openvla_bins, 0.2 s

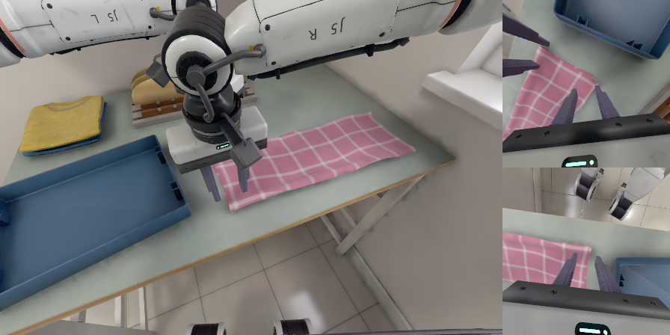R -42 42 409, 2 58 81, -93 30 -19, 44. L -72 -65 491, 5 63 78, -87 -35 34, 44. Base. Head -2 50. Camera 390, 0 -64 -77

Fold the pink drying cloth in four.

127 129 128 129 128 127 88 127 132 127 127 110 106 88 128 128 128 128 128
